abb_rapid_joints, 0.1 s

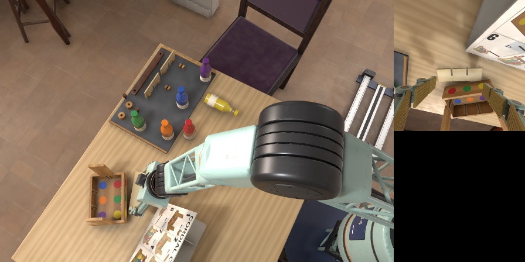R joints -20 50 108 -15 -2 20, 857 297 93, 38 15 -91, -25 97 5, 129. Torso joints 176. Base. Camera 585 357 1276, 17 -28 -94, -86 -51 0
MoveAbsJ [-19.5,50.3,108.3,-14.8,-2.4,20.3], vmax, fine, tool0;
g_MoveTo 128.6;
Set_torso [175.7];
Set_base [0.0,0.0,0.0];

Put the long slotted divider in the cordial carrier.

MoveAbsJ [-19.1,52.2,109.0,-14.3,-7.4,12.7], vmax, fine, tool0;
g_MoveTo 168.5;
Set_base [0.0,-0.1,0.0];
